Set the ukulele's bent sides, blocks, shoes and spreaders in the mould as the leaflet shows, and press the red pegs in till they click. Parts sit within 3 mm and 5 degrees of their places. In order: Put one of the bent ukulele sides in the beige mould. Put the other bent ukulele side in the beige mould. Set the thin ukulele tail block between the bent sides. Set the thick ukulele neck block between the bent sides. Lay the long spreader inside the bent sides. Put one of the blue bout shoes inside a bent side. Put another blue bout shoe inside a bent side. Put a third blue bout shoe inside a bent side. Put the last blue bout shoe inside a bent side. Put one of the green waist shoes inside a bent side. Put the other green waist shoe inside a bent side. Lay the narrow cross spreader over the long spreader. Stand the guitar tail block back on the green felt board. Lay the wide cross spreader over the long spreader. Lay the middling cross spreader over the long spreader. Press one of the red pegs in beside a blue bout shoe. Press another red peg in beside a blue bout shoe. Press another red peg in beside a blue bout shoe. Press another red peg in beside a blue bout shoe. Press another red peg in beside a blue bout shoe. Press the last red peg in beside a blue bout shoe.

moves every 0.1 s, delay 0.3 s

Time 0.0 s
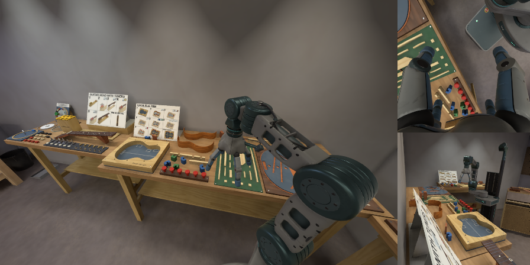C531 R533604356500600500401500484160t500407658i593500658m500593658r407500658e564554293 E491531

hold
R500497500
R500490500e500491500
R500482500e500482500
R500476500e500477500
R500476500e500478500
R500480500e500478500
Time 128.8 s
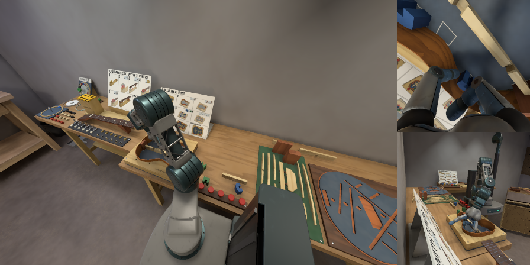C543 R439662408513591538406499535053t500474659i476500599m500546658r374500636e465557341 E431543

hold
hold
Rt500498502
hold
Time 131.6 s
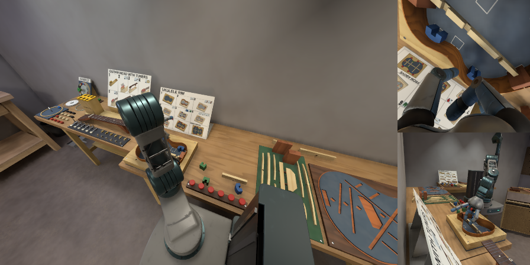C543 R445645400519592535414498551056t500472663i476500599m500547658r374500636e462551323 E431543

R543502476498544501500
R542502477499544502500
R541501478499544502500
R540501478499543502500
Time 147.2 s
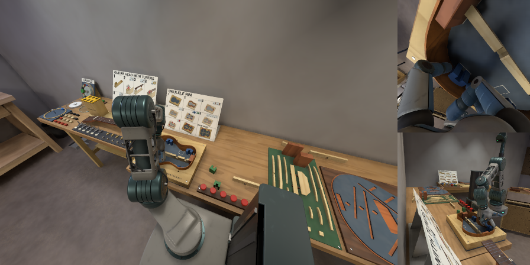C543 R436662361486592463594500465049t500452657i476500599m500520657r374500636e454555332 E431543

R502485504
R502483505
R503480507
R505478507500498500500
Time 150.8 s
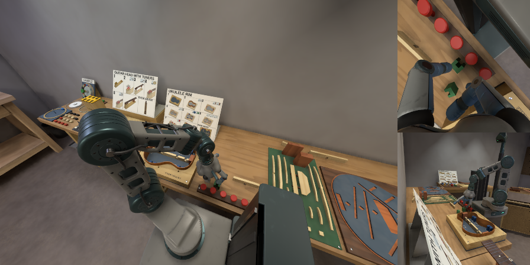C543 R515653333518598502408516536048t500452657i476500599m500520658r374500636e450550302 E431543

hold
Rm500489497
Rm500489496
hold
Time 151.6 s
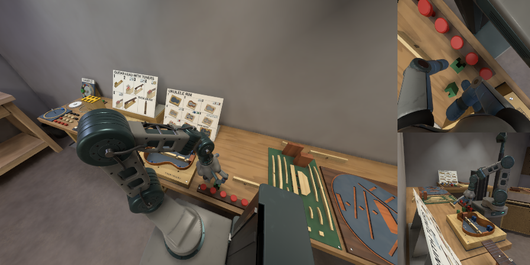C543 R515654333519598502408517536042t500443657i476500599m500504653r374500636e450550302 E431543

hold
hold
R501500500
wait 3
R501508497
R503516495e511500502
R503522495
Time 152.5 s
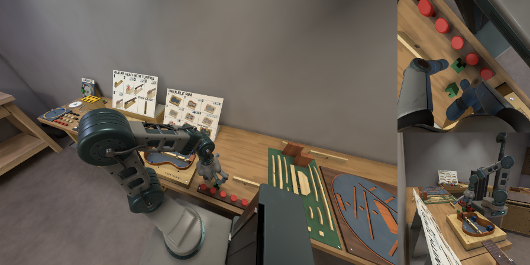C543 R515654333519598502408517536040t500443657i476500599m500502652r374500636e450550302 E431543

R502523496500501499500
R500520499
R500515500
R500508499
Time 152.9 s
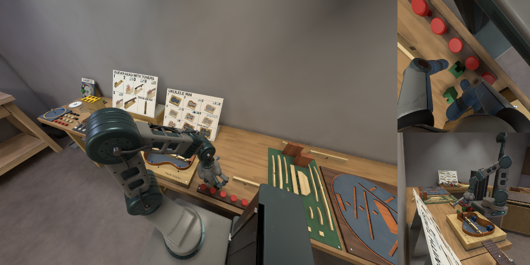C543 R516659331519598502408517536040t500443657i476500599m500502652r374500636e454550303 E431543

hold
hold
hold
Rt500512500m500494495
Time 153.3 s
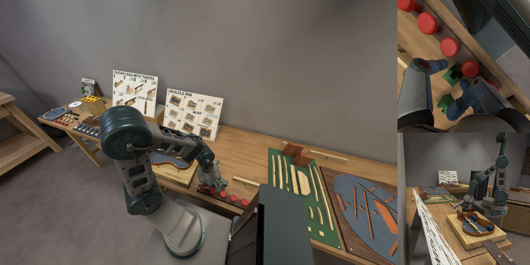C543 R516666331519598502409517537040t500443657i476500599m500502652r374500636e459551306 E431543

hold
hold
Rt500506500m500497497
Rt500508499m500495495
Rt500511499m500493493
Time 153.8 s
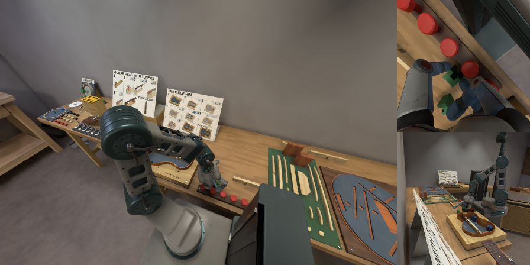C543 R516666331519598502409517537028t500451658i476500599m500498649r374500636e459551306 E431543

Rt500512498m500491492
Rt500512497m500489491
Rt500512497m500487491
hold
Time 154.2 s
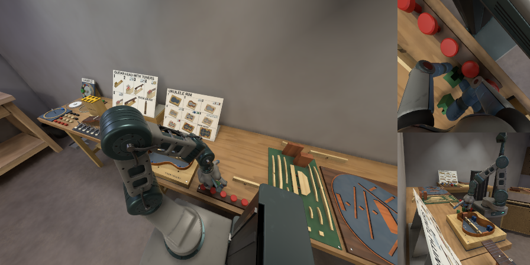C543 R516666331520598502409518537026t500454658i476500599m500499648r374500636e459551306 E431543

hold
R500488500
R499474501
R496458504
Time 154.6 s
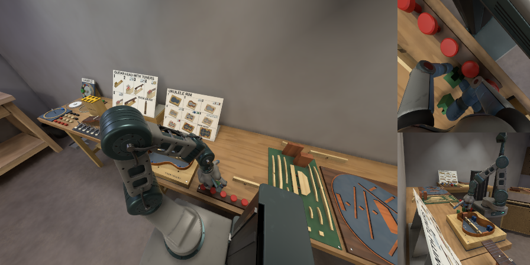C543 R516666331520598502409518537025t500454658i476500599m500499648r374500636e459551306 E431543

R490451510
R477458524
R464472537499499500500
R456487546
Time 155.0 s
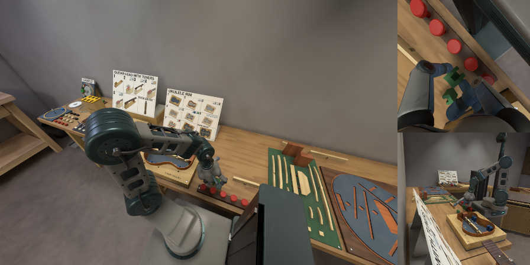C543 R516656331520598502409518537025t500454658i476500599m500499648r374500636e452550301 E431543

R454496548
R453500548500499499500
R453500549
R452500548500499499500
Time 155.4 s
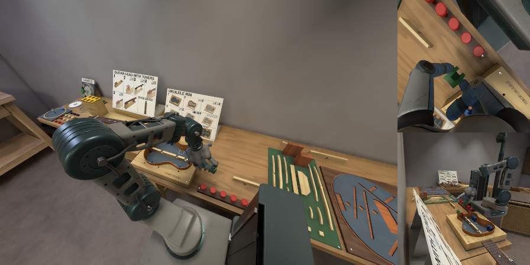C543 R503643345521598501409519536025t500454658i476500599m500498648r374500636e446550294 E431543

R453502548
R454507547500499500500
R458514545
R469529533
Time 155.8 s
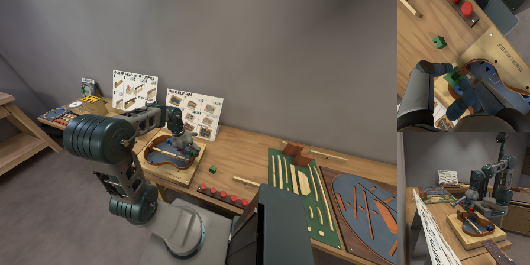C543 R483642365523597501409521535025t500454658i476500599m500498648r374500636e449551302 E431543

R483541519
R493539508
R499529502
R501515500501500500500
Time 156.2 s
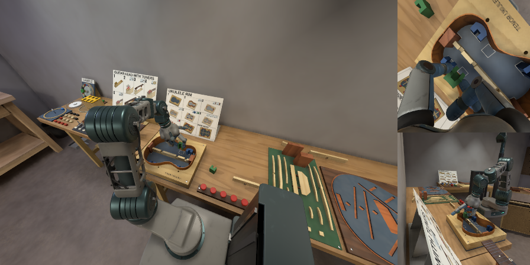C543 R466649382524597500409522534025t500454658i476500599m500498648r374500636e446555318 E431543

R501505499
hold
hold
R502503502499501499500
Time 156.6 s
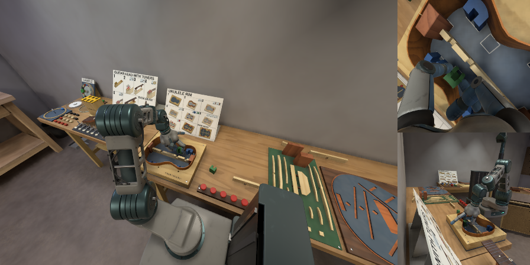C543 R464661385523597500409522534025t500454658i476500599m500498648r374500636e445558325 E431543

R503506504499502499500
R502506505
R502504504
R501502503e499505504
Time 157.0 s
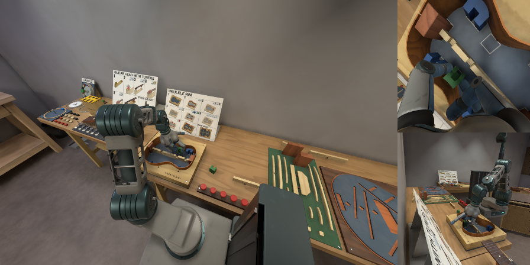C543 R465662385524597500409522535025t500454658i476500599m500498648r374500636e445558326 E431543

Re498505501
R500501500
hold
hold
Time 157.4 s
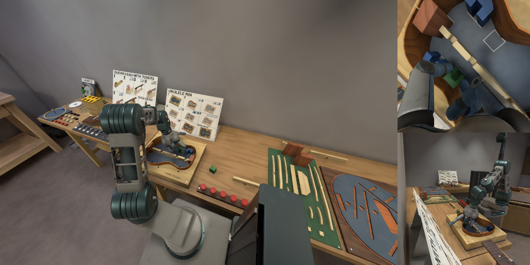C543 R465664387524597499410523536025t500454658i476500599m500498648r374500636e445560329 E431543

R500501500
hold
hold
Rt500497500m500507506
Rt500495500m500510507
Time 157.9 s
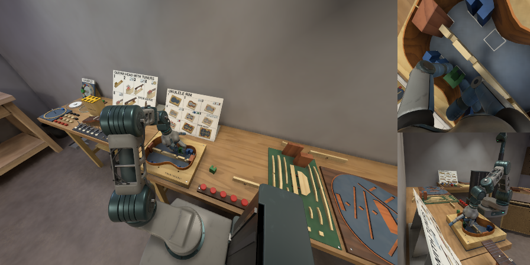C543 R465664387524597500410523536025t500454658i476500599m500498648r374500636e445561328 E431543

Rt500494500m500512508
Rt500497500m500510506
Rt500501500m500502502
Rt500503500m500497499
Rt500503500m500495498
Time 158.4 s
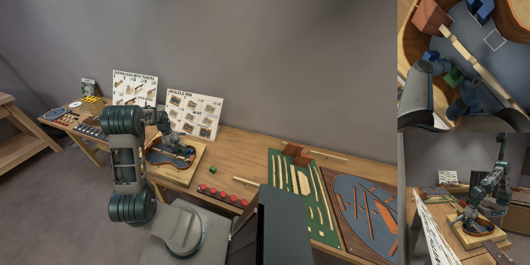C543 R465665387524597500410523536040t500449658i476500599m500508655r374500636e445561328 E431543

Rt500502500
hold
hold
R500497500
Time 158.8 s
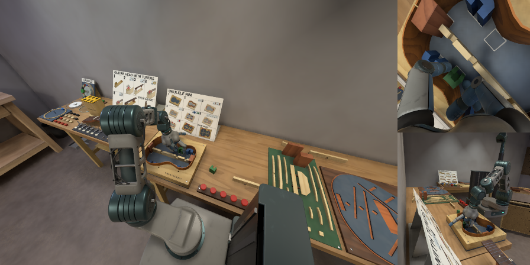C543 R465665387524597500410523536036t500452658i476500599m500507655r374500636e445561328 E431543

R500495500
R500491499
R500489499
R500486499
R500483499
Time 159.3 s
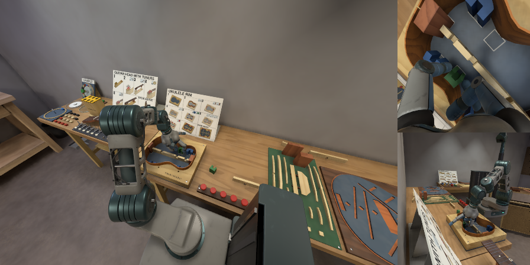C543 R465663387524597500409523536035t500452658i476500599m500506655r374500636e445560328 E431543

R499480499
R499478499
R499479499
R500482500499500500500
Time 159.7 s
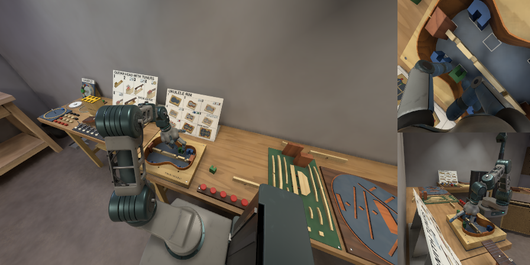C543 R465657386524597500410523536035t500452658i476500599m500506655r374500636e445559325 E431543

R500490500
hold
R500500500
hold
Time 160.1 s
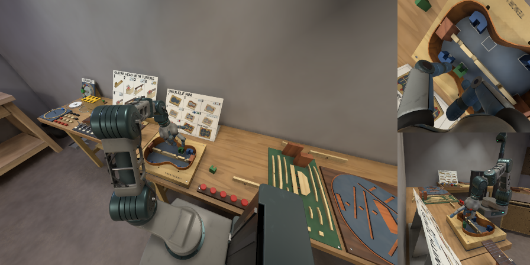C543 R465649386524597499409523536035t500452658i476500599m500506655r374500636e445557322 E431543

hold
Rt500505501i500500505m500500501r504500504
Rt500524503i503500527m500504505r523500518
Rt500547499i521500553m500512510r562500532
Rt500562487i539500558m500513509r582500528
Rt500553480i541500541m500514507r573500515
Rt500536480i530500521
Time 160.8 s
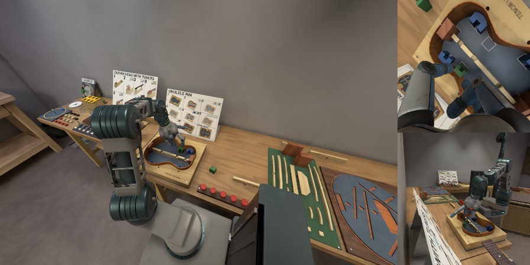C543 R465648386524597499409523536028t500460660i476500607m500507657r380500642e445557322 E431543

Rt500535480i535500518r519500499
Rt500527485i528500514m500501500r507500499
Rt500522488i530500510m500490492r510500494
Rt500516491i530500496m500494481r511500480
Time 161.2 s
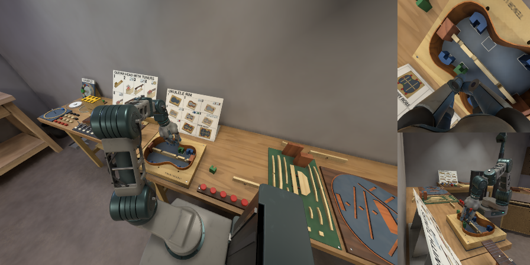C543 R465648386524597499409523536012t500492663i488500651m500523667r463500669e445557322 E431543

Rt500508494i531500480m500497465r509500463
Rt500507493i531500479m500504465r502500461
Rt500504496i523500487m500505476r498500477
Rt500502498r500500487
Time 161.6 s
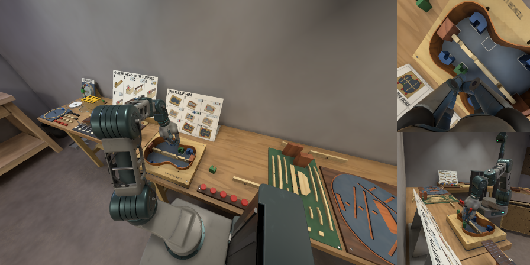C543 R465648386524597499409523536004t500493663i490500646m500516660r477500663e445557322 E431543

Ri504500498r498500496
Ri502500499m500501498r499500497
R503498498500496499500i501500499r498500499
R508495495499488498500
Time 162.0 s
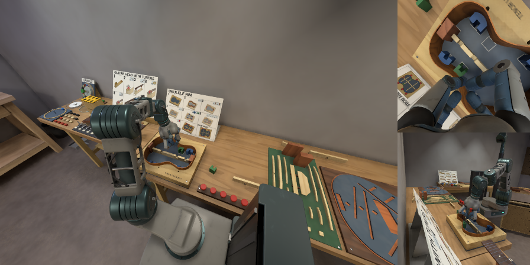C543 R465648386524597499409523536002t500499657i519500626m500520626r481500627e445557322 E431543

R512494493498478497500t500501501i500500499
R514498492497470495500
R514501492497466494500t500501500
R513503491498465494500
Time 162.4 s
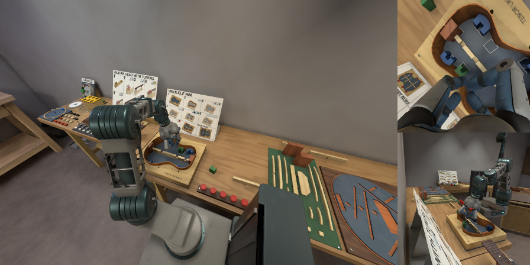C543 R466647385526597500407524529003t500499657i521500625m500521624r479500625e445556320 E431543

R513503491499465494500
R513504491500464494500
R512507492501464494500
R512512492501465494500
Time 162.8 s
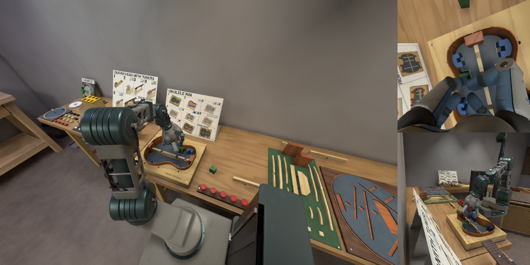C543 R472647382530595510407531483002t500500657i520500625m500521624r479500625e446553313 E431543

R509515494501472495500
R505518497501485498500
R501515499
hold
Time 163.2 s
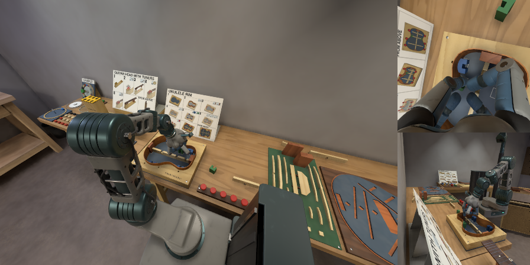C543 R478651379529592526430539440002t500500657i520500625m500521624r479500625e448551304 E431543

R500501500
hold
hold
hold
